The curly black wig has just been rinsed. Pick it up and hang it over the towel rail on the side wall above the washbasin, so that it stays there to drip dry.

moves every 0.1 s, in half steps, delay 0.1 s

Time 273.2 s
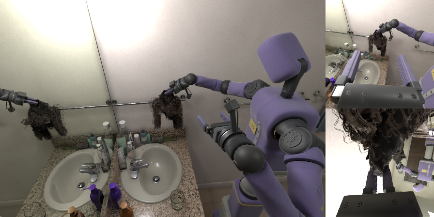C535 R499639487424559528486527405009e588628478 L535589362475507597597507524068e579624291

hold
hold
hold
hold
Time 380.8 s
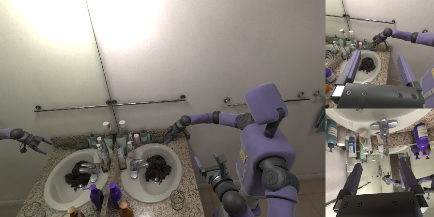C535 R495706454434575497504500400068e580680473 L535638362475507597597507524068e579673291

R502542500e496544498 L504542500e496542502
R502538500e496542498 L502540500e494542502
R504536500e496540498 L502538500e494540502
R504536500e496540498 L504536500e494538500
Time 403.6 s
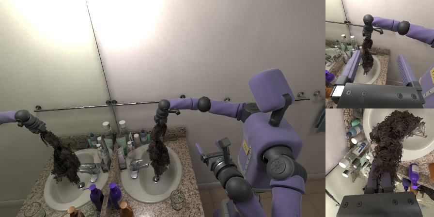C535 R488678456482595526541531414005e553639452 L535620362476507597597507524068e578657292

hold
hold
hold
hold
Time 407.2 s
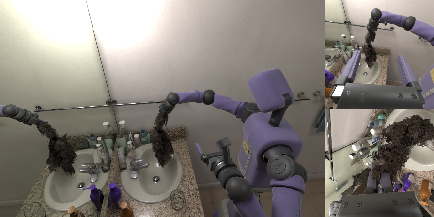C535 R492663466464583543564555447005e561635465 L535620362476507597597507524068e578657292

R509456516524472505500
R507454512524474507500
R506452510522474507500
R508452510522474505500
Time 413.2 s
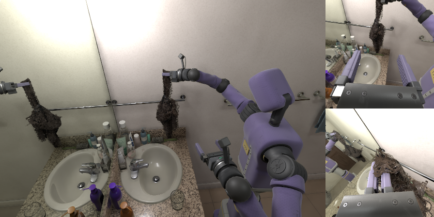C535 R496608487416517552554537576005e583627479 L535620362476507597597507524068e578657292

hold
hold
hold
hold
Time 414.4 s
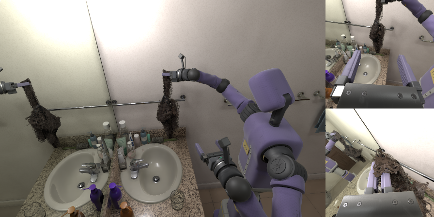C535 R496608487416517552554537576005e583626479 L535620362476507597597507524068e578657292

hold
hold
hold
hold
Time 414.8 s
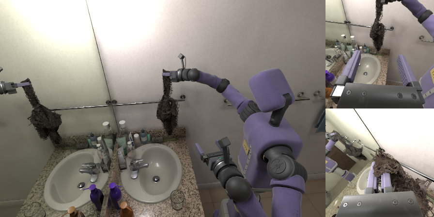C535 R496608487416517552554537576005e583626479 L535620362476507597597507524068e578657292

hold
hold
hold
hold
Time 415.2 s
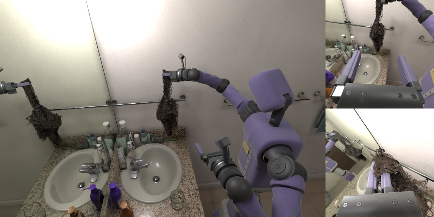C535 R496608487416517552554537576005e583627479 L535620362476507597597507524068e578657292

hold
hold
hold
R504496498 L504496496
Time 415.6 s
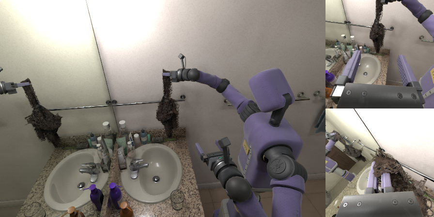C535 R496608487416517552554537576005e583626479 L535620362476507597597507524068e578657292

R504488498e496490498 L504490496e498490502
R504478496e494482498 L504482498e498480502
R504470496e494476498 L504472498e498472502
R504462498e492470496 L504462498e496464502
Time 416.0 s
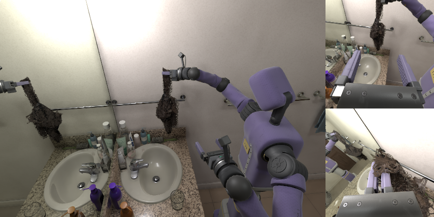C535 R496606487416517552554537576005e583625479 L535618362476507597597507524068e578654292

R504452498e490464496 L504454498e494458502
R504446498e488460495 L504448498e492452502
R504448498e490460494 L504450498e494454502
R504452498e492460496 L504454498e496456502
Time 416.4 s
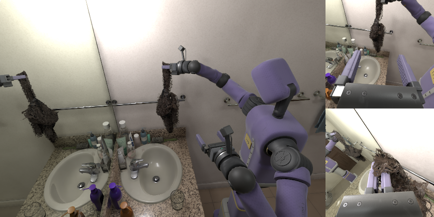C535 R496596487416517552554537576005e582617479 L535608362476507597597507524068e577645292

R504454498e494460496 L504458498e498458502
R504456498e494460496 L504458496e496460502
R504460498e494464496 L504460496e496464502
R504462498e494466498 L504462498e496464502
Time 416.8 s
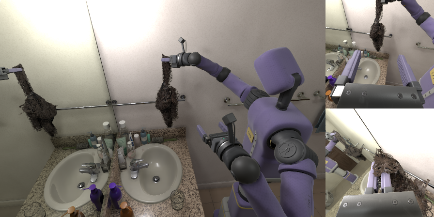C535 R496586487416517552554537576005e581608478 L535598362476507597597507524068e578635292

R504458498e494464496 L504460498e496462502
R504462498e494466496 L504464498e498466502
R504460496e492464496 L504462498e496464502
R504458496e494464496 L504462498e496464502
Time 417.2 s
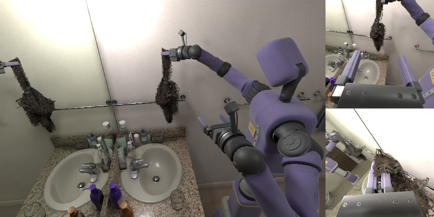C535 R496578487416517552554537576005e581600478 L535590362476507597597507524068e578626292

R504460498e494466496 L504464498e496464502
R504464498e494468498 L504464498e496466502
R504460498e494464496 L504460496e496464502
R504460498e494464496 L504462496e496466502
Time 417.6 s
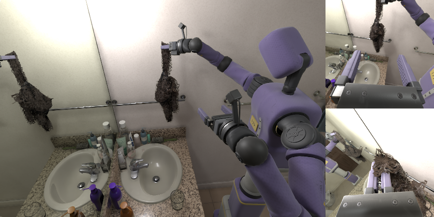C535 R496570487416517552554537576005e581593478 L535581362476507597597507524068e578618292

R504464498e494468498 L506466498e498468502
R504462498e494466498 L506464498e498464502
R504458498e494464496 L504460498e496462502
R504460496e492464496 L504462498e496464502
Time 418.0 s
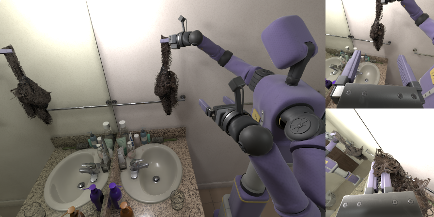C535 R496562487416517552554537576005e580585478 L535573362476507597597507524068e578610292

R504460496e492464496 L504462498e496464502
R504460498e492466496 L504462496e496464502
R504464498e494468498 L504466496e498466502
R504472498e498472500 L504476498e502472502
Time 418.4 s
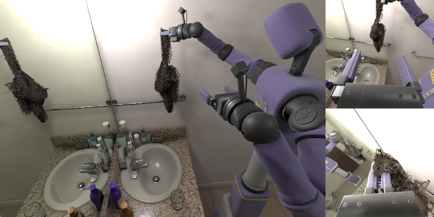C535 R496553487416517552554537576005e580577478 L535565362476507597597507524068e578601292

R504482498 L504486498e500484502
R506492498
hold
hold
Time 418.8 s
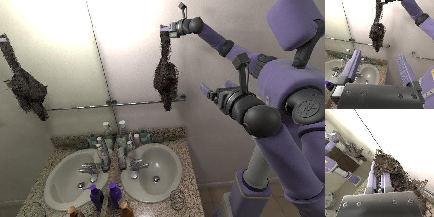C535 R496550487416517552554537576005e580573478 L535562362476507597597507524068e579597292

hold
hold
hold
hold
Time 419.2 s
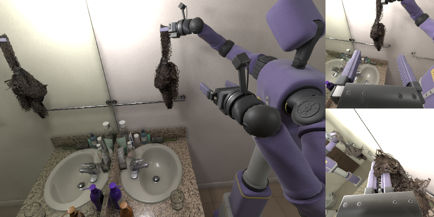C535 R496550487416517552554537576005e580573478 L535561362476507597597507524068e579597292

hold
hold
hold
hold
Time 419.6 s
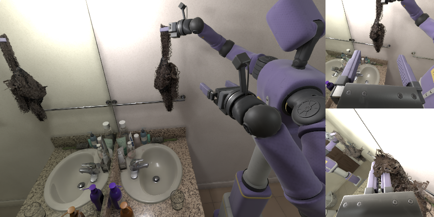C535 R496549487416517552554537576005e580573478 L535561362476507597597507524068e579597292

hold
hold
hold
hold
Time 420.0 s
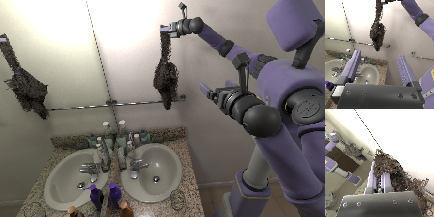C535 R496549487416517552554537576005e580573478 L535561362476507597597507524068e579597292

hold
hold
hold
hold
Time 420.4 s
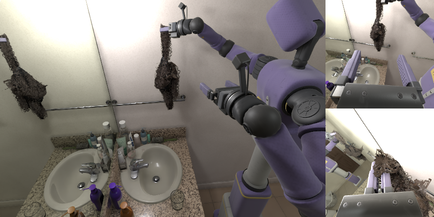C535 R496549487416517552554537576005e580573478 L535561362476507597597507524068e579597292

hold
hold
hold
hold
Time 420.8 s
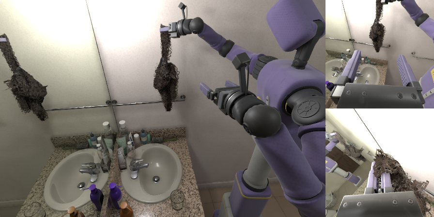C535 R496549487416517552554537576005e580573478 L535561362476507597597507524068e579597292

hold
hold
hold
hold
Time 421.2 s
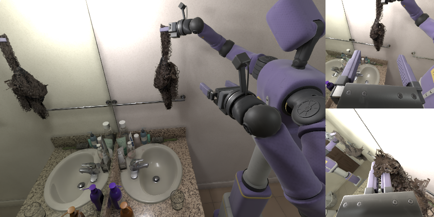C535 R496549487416517552554537576005e580573478 L535561362476507597597507524068e579597292

hold
hold
hold
hold
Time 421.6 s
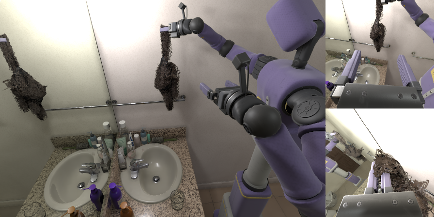C535 R496549487416517552554537576005e580573478 L535561362476507597597507524068e579597292

hold
hold
hold
hold
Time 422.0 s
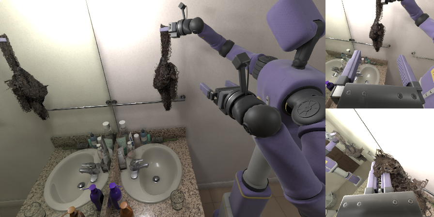C535 R496549487416517552554537576005e580573478 L535561362476507597597507524068e579597292

hold
hold
R502488508502498504500
R501476520506498506500
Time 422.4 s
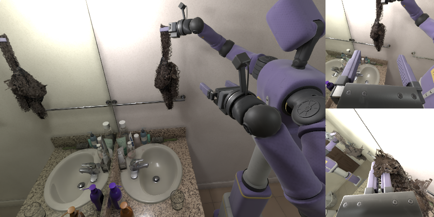C535 R496549487416517552554537576005e580573478 L535561362476507597597507524068e579597292

R500466534510500510500
R498460546511500512500
R500468548508498510500
R502478544506498506500
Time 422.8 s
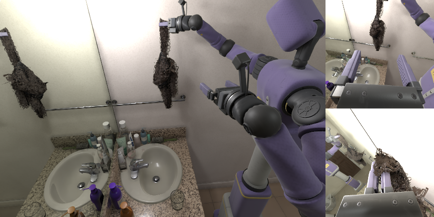C535 R495543494415509552551536578005e580572478 L535561362476507597597507524068e579597292

R502486542504500504500
R502490540
R502494538502500502500
R502496538
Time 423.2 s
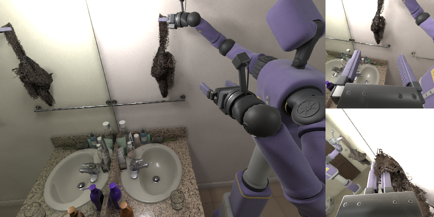C535 R495540505414505551550535579005e581571478 L535561362476507597597507524068e579597292

R502498538502500502500
R502498538
R502496538
R502496538
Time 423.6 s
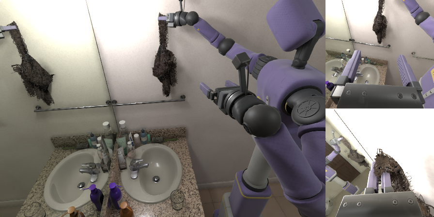C535 R494540515414504551549534580005e579570477 L535561362476507597597507524068e579597292

R502498534
R503496526
R505496512500500502500
hold
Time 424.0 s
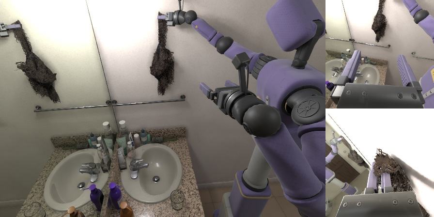C535 R493540523414504551549534580005e576568475 L535561362476507597597507524068e579597292

hold
hold
hold
hold
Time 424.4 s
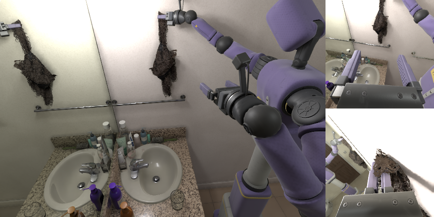C535 R493540523414504551549535580005e576567475 L535561362476507597597507524068e579597292

hold
hold
hold
hold
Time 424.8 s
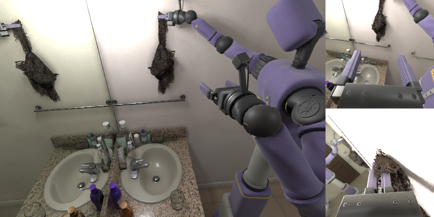C535 R493540523414504551549535580005e576567475 L535561362476507597597507524068e579597292

hold
hold
hold
hold
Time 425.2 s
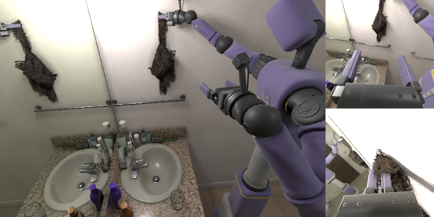C535 R493540523414504551549535580005e576567475 L535561362476507597597507524068e579597292

hold
hold
hold
hold
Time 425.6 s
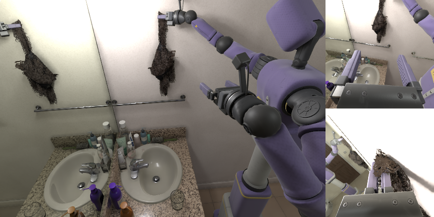C535 R493540523414504551549535580005e576567475 L535561362476507597597507524068e579597292

hold
hold
hold
hold
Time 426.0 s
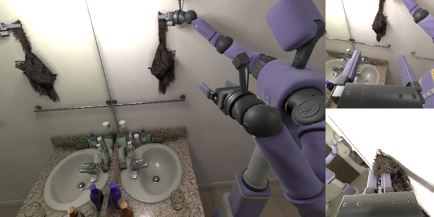C535 R493540523414504551549535580005e576567475 L535561362476507597597507524068e579597292

hold
hold
hold
hold
